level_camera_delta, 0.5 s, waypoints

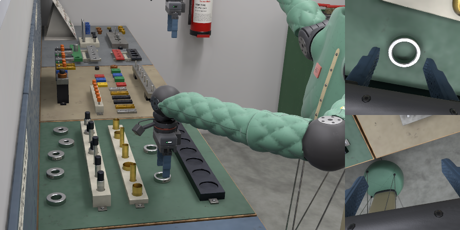R 18 432 2036, 0 100 0, -14 0 99, 110. L 5 695 1371, 0 100 0, -23 0 97, 66. Base. Camera 737, 2 36 93, 100 -5 0

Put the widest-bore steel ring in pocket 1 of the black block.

R500500500 L498523502 B500500500
